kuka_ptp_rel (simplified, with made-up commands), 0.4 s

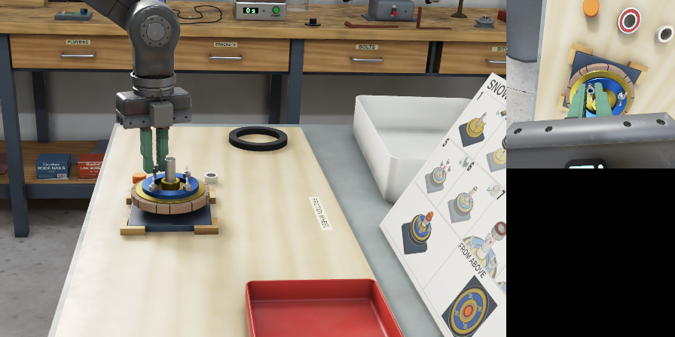R joints -12 30 95 0 55 -102, 503 25 90, -1 0 -100, 92 40 -1, 12. Torso joints 436. Base. Camera 581 -1016 500, 7 93 -37, 100 -7 4

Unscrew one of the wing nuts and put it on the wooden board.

PTP_REL {A1 2.11, A2 -4.49, A3 -1.56, A4 0.03, A5 6.02, A6 6.83}
GRIP(0.1)
